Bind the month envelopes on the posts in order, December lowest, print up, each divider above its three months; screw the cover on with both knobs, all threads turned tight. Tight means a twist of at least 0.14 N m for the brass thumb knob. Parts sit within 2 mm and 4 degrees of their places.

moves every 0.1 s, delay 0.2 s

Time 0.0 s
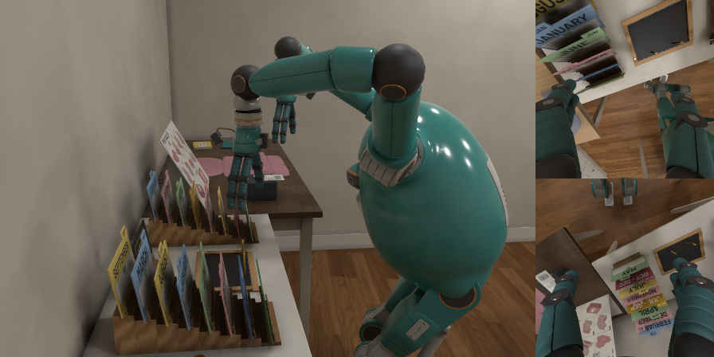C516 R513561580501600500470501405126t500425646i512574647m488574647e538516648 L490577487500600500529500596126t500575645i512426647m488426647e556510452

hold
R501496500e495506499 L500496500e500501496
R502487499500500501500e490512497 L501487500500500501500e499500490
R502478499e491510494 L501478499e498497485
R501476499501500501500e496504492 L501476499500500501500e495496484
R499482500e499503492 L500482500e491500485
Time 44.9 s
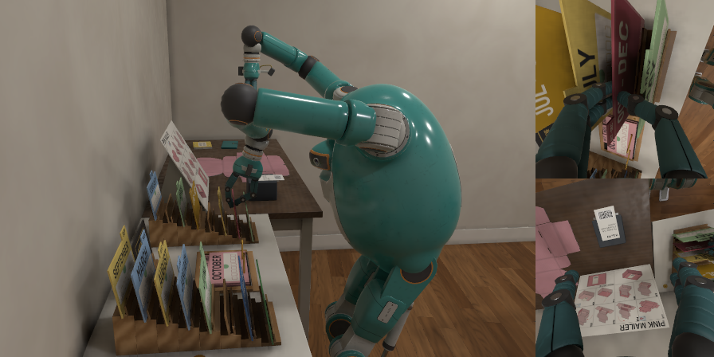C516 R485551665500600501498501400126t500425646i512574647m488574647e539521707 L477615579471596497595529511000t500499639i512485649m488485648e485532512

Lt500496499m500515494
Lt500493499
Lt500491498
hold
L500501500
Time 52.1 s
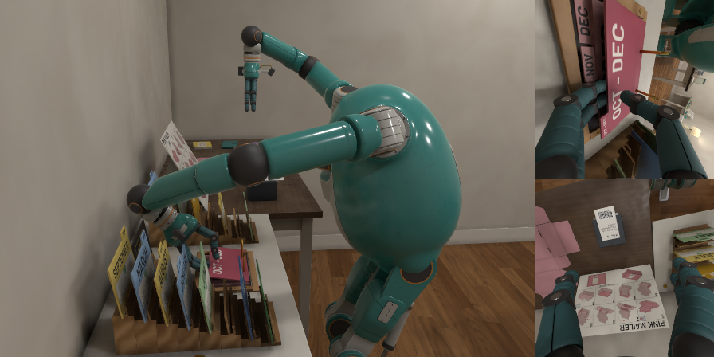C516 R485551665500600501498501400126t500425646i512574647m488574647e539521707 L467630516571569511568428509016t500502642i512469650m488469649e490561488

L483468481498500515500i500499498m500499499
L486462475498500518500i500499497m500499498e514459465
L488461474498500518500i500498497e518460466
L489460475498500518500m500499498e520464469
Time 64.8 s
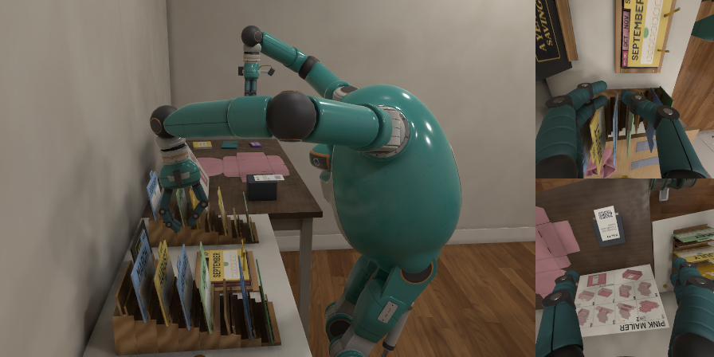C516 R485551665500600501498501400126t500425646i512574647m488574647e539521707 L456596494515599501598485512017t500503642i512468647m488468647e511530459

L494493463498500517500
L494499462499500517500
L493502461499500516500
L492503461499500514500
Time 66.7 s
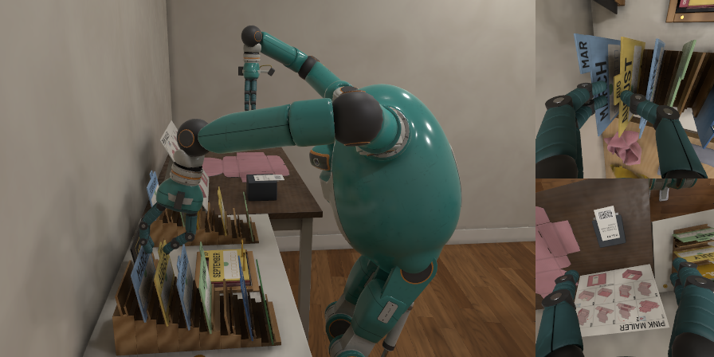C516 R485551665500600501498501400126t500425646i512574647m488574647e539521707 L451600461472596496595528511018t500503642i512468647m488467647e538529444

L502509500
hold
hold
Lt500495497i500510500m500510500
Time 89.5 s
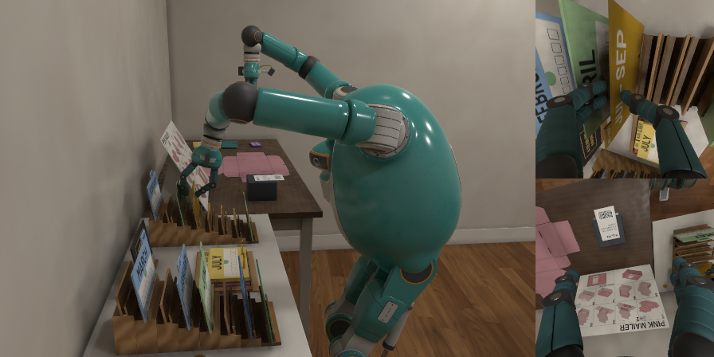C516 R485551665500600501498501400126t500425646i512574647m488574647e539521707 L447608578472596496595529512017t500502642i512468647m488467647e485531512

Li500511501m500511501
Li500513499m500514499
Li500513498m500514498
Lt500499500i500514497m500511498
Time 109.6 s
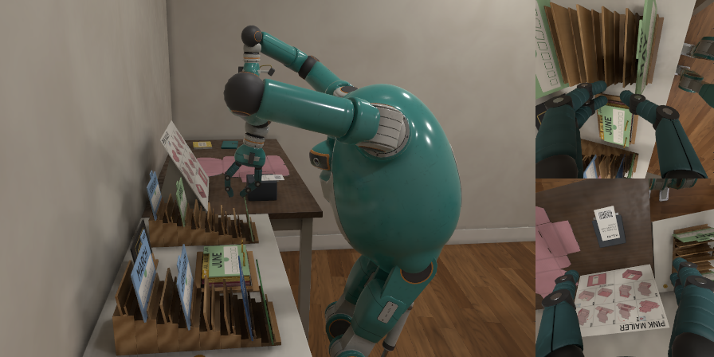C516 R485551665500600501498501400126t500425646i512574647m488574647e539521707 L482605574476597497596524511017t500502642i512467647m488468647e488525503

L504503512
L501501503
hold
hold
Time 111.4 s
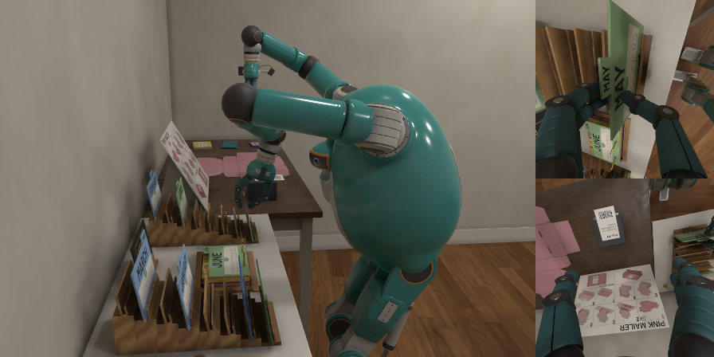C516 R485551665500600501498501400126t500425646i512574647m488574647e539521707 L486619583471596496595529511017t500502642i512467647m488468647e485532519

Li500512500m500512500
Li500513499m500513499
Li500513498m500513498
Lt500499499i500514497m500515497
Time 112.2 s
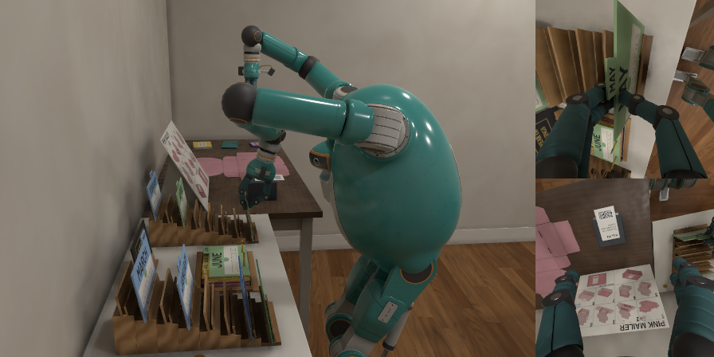C516 R485551665500600501498501400126t500425646i512574647m488574647e539521707 L486618583471595496595530511000t500500640i512487649m488487649e485532519

Lt500490497
L500501500
L499492500
L497481498500500499500
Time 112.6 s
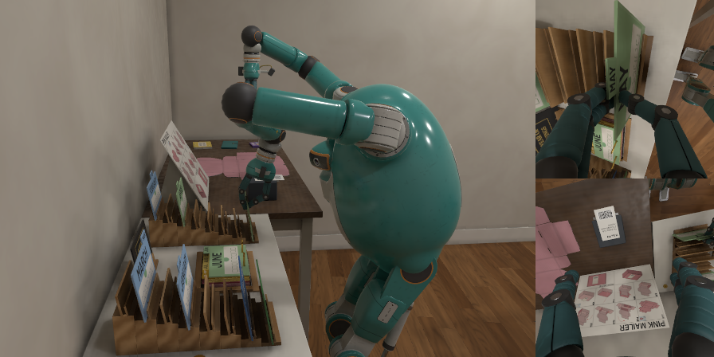C516 R485551665500600501498501400126t500425646i512574647m488574647e539521707 L486618583470595496595530511000t500499641i512487649m488487649e485532519

L495471489500500497500
L494467479500500495500
L491475471501500490500
L488486467502500485500
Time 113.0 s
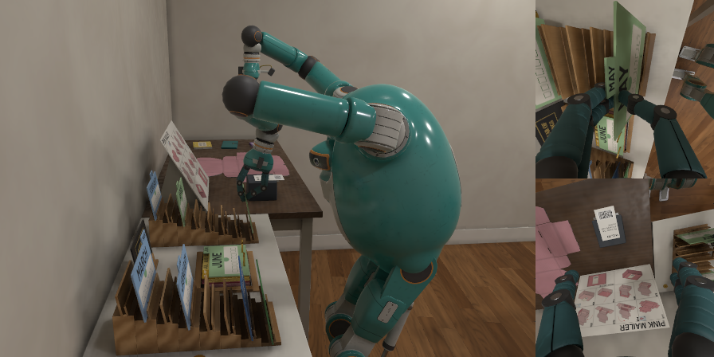C516 R485551665500600501498501400126t500425646i512574647m488574647e539521707 L485609580473596496596527511000t500499642i512486649m488487649e486527515

L485494465502500483500e509504456
L484498466501500483500e509506463
L484500467501500483500e508510469
L483501467502500483500e507512474
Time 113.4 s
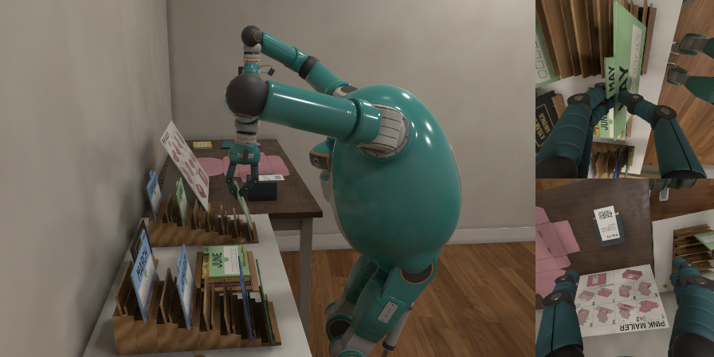C516 R485551665500600501498501400126t500425646i512574647m488574647e539521707 L480603565495600499599505512000t500499642i512486649m488487649e489525496

L483502466502501483500
L483502466501501483500
L483502466501500483500
L484502467501500483500
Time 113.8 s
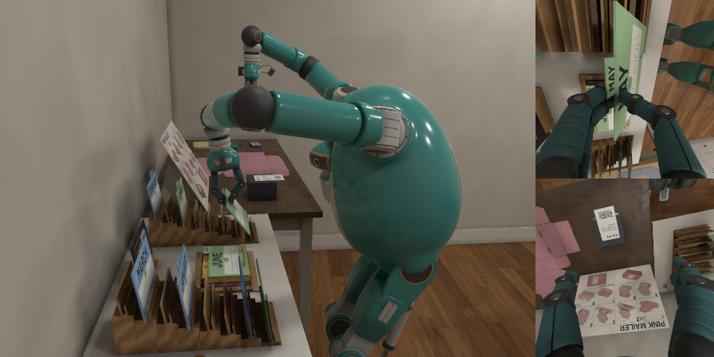C516 R485551665500600501498501400126t500425646i512574647m488574647e539521707 L474603550521598503597479512000t500499642i512486649m488487649e493530484

L484503467501500483500
L484504467502500483500
L484507467502500483500
L484511468501501483500
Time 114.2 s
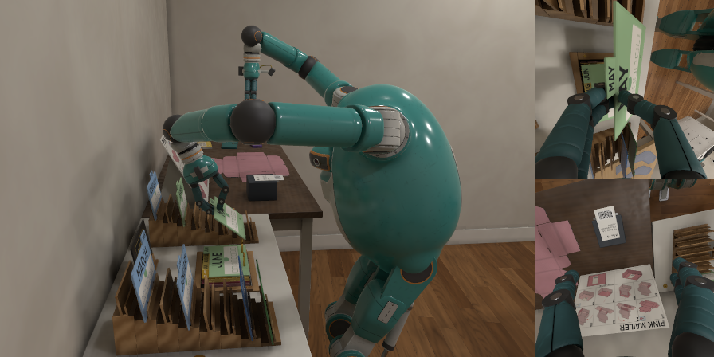C516 R485551665500600501498501400126t500425646i512574647m488574647e539521707 L467604536546589505588454511000t500499642i512486649m488487649e493537481

L485518471501501484500
L487523474501500486500
L492524481500500491500
L495520489
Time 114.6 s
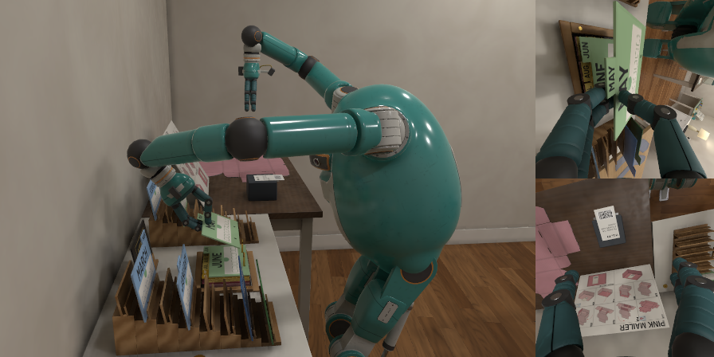C516 R485551665500600501498501400126t500425646i512574647m488574647e539521707 L462610522567574508574433509000t500499642i512486649m488487649e490547487

L498511495
L499504498500500500500
hold
hold
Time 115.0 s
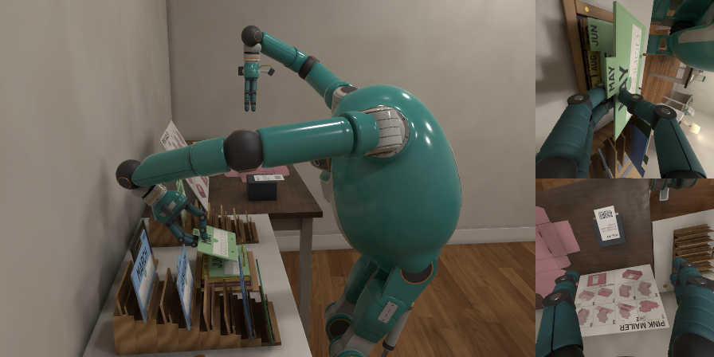C516 R485551665500600501498501400126t500425646i512574647m488574647e539521707 L460616518571570508570429509000t500499642i512486649m488487649e488554493

hold
hold
L504495501
L508491501501499500500
L512493501e506489483
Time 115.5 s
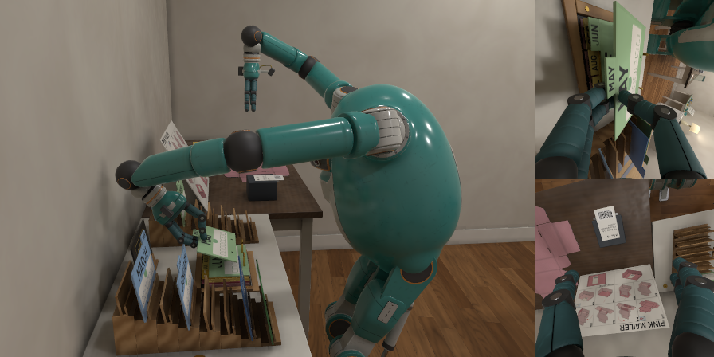C516 R485551665500600501498501400126t500425646i512574647m488574647e539521707 L460616518571570508570429509000t500499642i512486649m488487649e488555493

L514498502501499500500
L512500502
L509502501
L504504501
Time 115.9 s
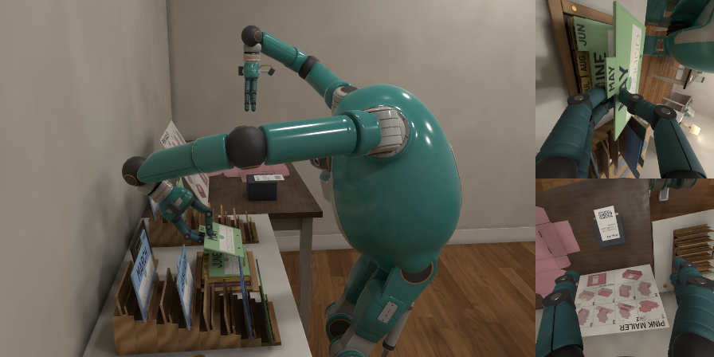C516 R485551665500600501498501400126t500425646i512574647m488574647e539521707 L465614519570570510570429509000t500499642i512486649m488487649e490551486

L502506500
L500507500
L499507500
L499508500
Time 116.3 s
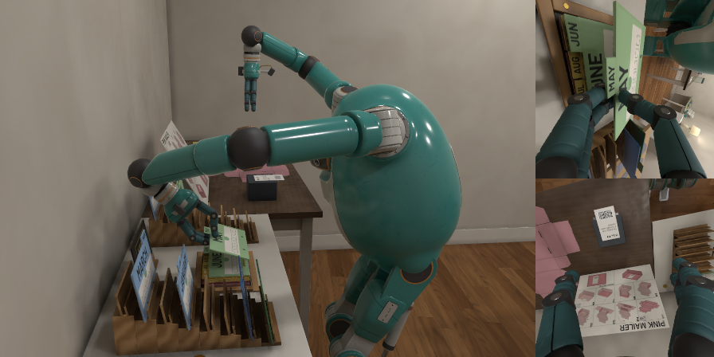C516 R485551665500600501498501400126t500425646i512574647m488574647e539521707 L467616519571570510570429509000t500499642i512486649m488487649e491551484

L500508500
L500505500
hold
hold
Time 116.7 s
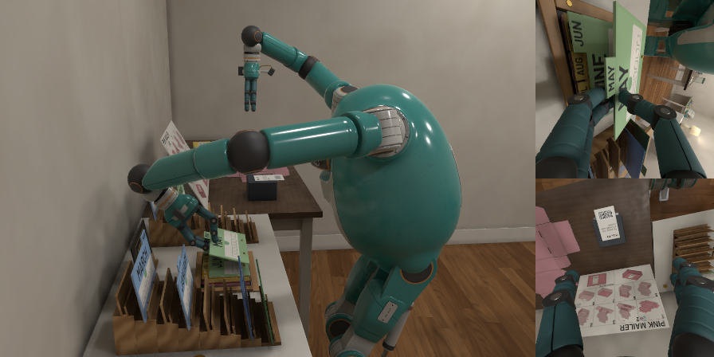C516 R485551665500600501498501400126t500425646i512574647m488574647e539521707 L467619519571570510569429509000t500499642i512486649m488487649e490553485

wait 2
L500505500
L500511500
L500513500
L500511500
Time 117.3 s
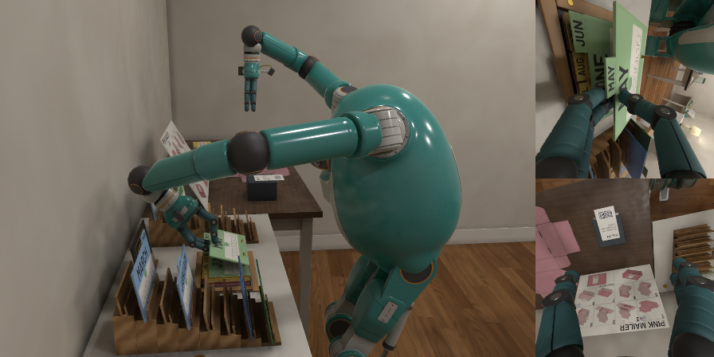C516 R485551665500600501498501400126t500425646i512574647m488574647e539521707 L467620519571570510570429509000t500499642i512486649m488487649e490554485

L500506500500500501500
hold
hold
hold
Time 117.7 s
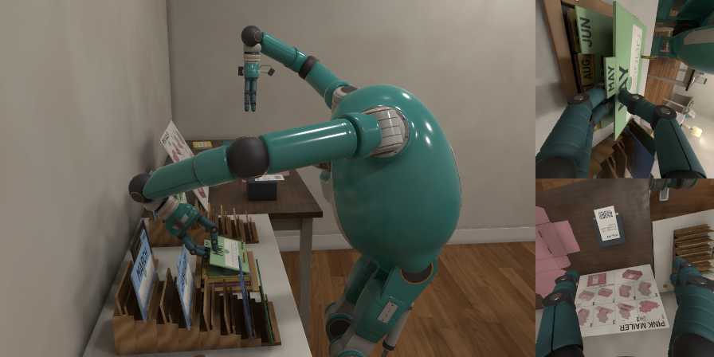C516 R485551665500600501498501400126t500425646i512574647m488574647e539521707 L467625519570570510570429509000t500499642i512486649m488487649e490557486

Lt500504500i500491500m500491500
Lt500507500i500489500m500489500
Lt500509500i500490499m500490499
Lt500505501i500487500m500487500
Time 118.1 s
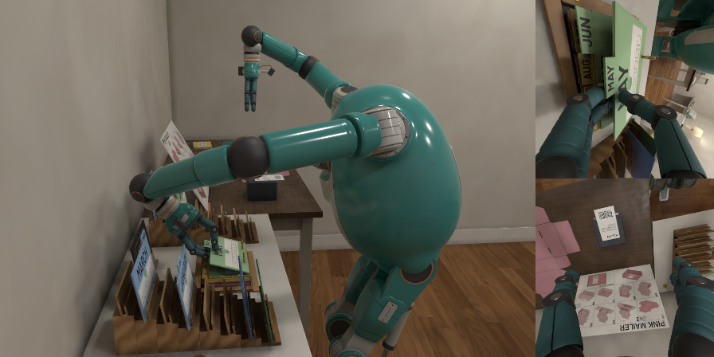C516 R485551665500600501498501400126t500425646i512574647m488574647e539521707 L467625519570571510570429509000t500500641i512483649m488483649e490557486

Lt500499501i500489500m500489500
Lt500496500i500493499m500493499
Li500497498
Lm500499498
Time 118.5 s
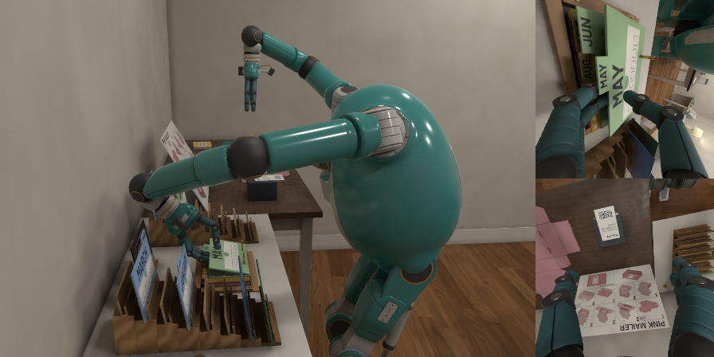C516 R485551665500600501498501400126t500425646i512574647m488574647e539521707 L467625519570571510570429509019t500506642i512469649m488469649e490556486

Lt500498500
Lt500499500
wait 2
L490496499500500502500i500500499
L482490501500500504500
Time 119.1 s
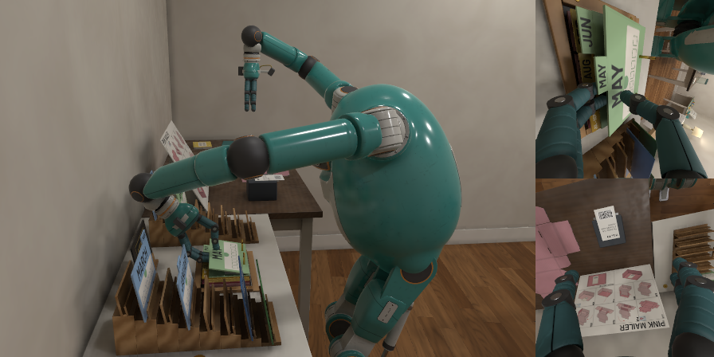C516 R485551665500600501498501400126t500425646i512574647m488574647e539521707 L467625519570571510570429509017t500502642i512468647m488468647e490556486

L481481509499500509500
L485475518498500514500
L488470523497500518500
L490469524498500518500e504466492
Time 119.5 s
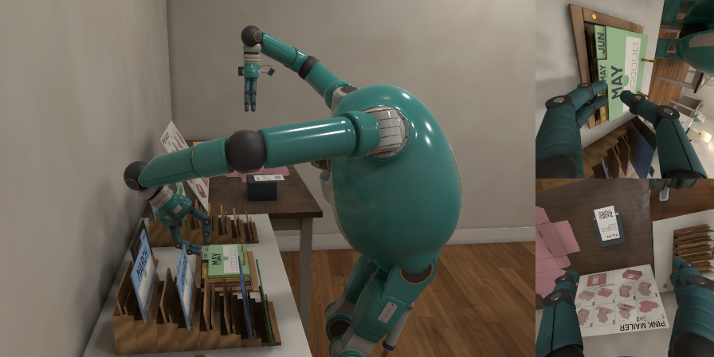C516 R485551665501600501498501400126t500425646i512574647m488574647e539521707 L460619521563577509577437509017t500502642i512468646m488468647e489554488

L490469525498500518500
L491470526498499517500
L490471527498500517500
L489473528498500518500
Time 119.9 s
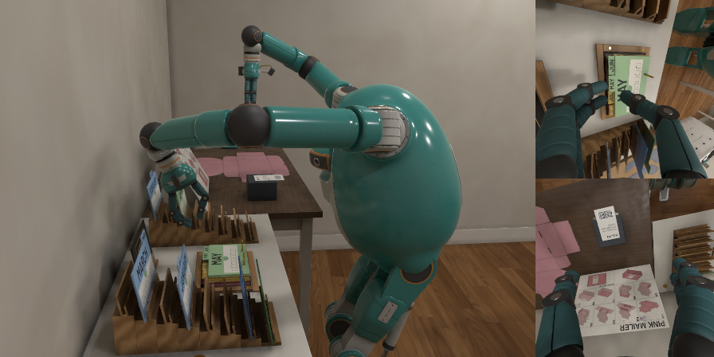C516 R485551665500600501498501400126t500425646i512574647m488574647e539521707 L455606532539592505591460511017t500502642i512468646m488468647e491540485

L489476530498500518500
L488480532498500517500
L487485535498500517500
L486490536498500518500
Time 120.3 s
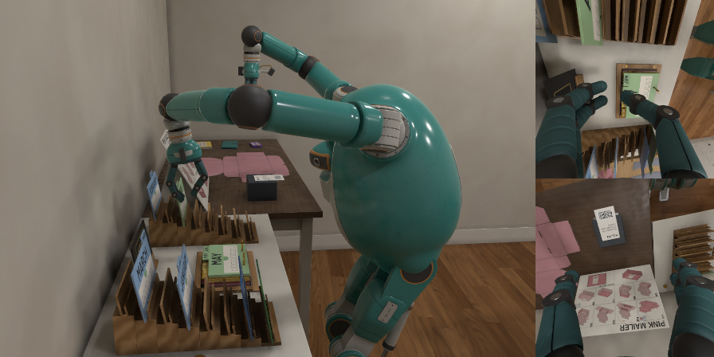C516 R485551665500600501498501400126t500425646i512574647m488574647e539521707 L449595544514599502598486512017t500502642i512468646m488468647e491530488

L486496536498500518500e496488524
L486500537498500517500
L485502538498500516500
L485505537499500513500
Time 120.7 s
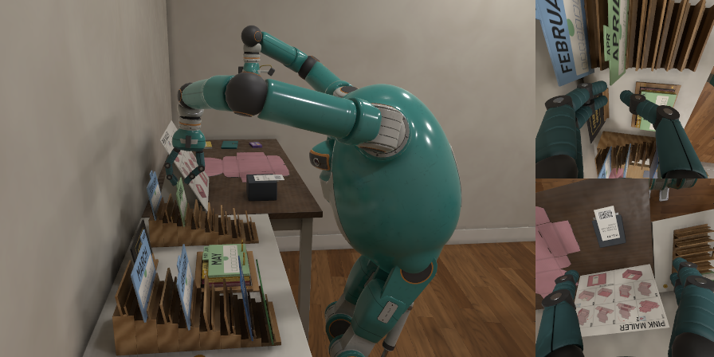C516 R485551665500600501498501400126t500425646i512574647m488574647e539521707 L442592560487599498598513512017t500502642i512468646m488468647e489524497

L487505531500500507500
L490504523
L495502512500500501500
L499501503
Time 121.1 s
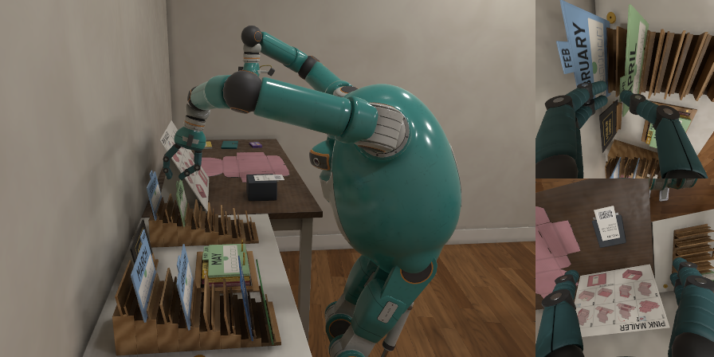C516 R485551665500600501498501400126t500425646i512574647m488574647e539521707 L435593575472596496595528512017t500502642i512468646m488468647e487525511

hold
hold
hold
hold
